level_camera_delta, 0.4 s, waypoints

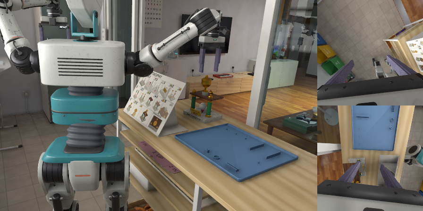R 269 239 1344, 0 100 0, -90 0 -43, 80. L -570 185 1514, 0 100 0, 99 0 11, 128. Base. Camera 567, 1 32 95, 100 -5 0

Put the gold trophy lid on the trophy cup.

R500499500 B500500500
